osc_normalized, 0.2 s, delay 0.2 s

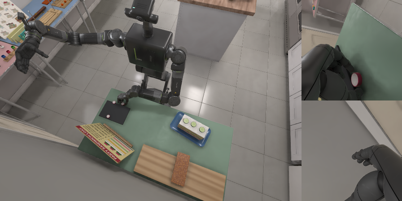R 477 -381 1473, 43 88 -17, 90 -43 5, 96, tips 15 -12 123, 21 106 124, 4 106 125, -13 107 122, -28 104 102. L 317 -128 864, 45 -5 -89, 10 99 0, 21, tips 14 -21 124, 15 -72 125, 6 -43 74, -10 -40 66, -21 -39 60. Base. Camera 683 306 1993, -38 -17 -91, -37 93 -2

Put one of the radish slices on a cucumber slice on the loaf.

[-0.002, 0.000, 0.001, 0.000, 0.000, 0.000, -1.00, 0.000, 0.000, 0.000, 0.000, 0.000, 0.000, 0.000, 0.000, 0.000, 0.000, 0.000, 0.000, 0.000, 0.000, 0.000, 0.000, 0.000, 0.000, 0.000, 0.000, 0.000, 0.73, 0.000, 0.000, 0.000, 0.000, -0.011, 0.001, 0.000, 0.000, 0.000, 0.000, 0.000, 0.000, 0.000, 0.000, 0.000, 0.000, 0.000, 0.000]
